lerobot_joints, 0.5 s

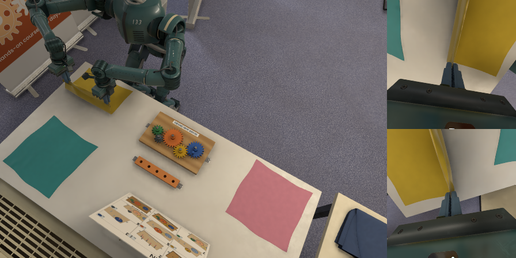R joints 97 38 -88 102 -93 90 -26, 488 -142 888, 18 1 -98, 98 -1 18, 3. L joints 101 32 -94 102 -90 87 -20, 480 104 888, 18 0 -98, -98 -1 -18, 3. Torso joints 259. Base. Camera 857 749 1955, -40 -17 -90, -50 86 6
{"right_j1.pos": 96.8, "right_j2.pos": 38.2, "right_j3.pos": -88.0, "right_j4.pos": 102.3, "right_j5.pos": -92.5, "right_j6.pos": 90.1, "right_j7.pos": -25.6, "right_grip.pos": 2, "left_j1.pos": 101.4, "left_j2.pos": 32.4, "left_j3.pos": -93.6, "left_j4.pos": 101.7, "left_j5.pos": -89.7, "left_j6.pos": 86.6, "left_j7.pos": -20.3, "left_grip.pos": 3, "t1.pos": 258.8, "forward.pos": 0.0, "left.pos": 0.0, "turn_left.pos": 0.0}

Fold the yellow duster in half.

{"right_j1.pos": 96.9, "right_j2.pos": 43.3, "right_j3.pos": -87.9, "right_j4.pos": 118.0, "right_j5.pos": -97.2, "right_j6.pos": 89.3, "right_j7.pos": -15.0, "right_grip.pos": 4, "left_j1.pos": 102.3, "left_j2.pos": 36.5, "left_j3.pos": -93.8, "left_j4.pos": 117.3, "left_j5.pos": -94.8, "left_j6.pos": 85.9, "left_j7.pos": -8.6, "left_grip.pos": 5, "t1.pos": 258.8, "forward.pos": 0.0, "left.pos": -0.1, "turn_left.pos": 0.0}
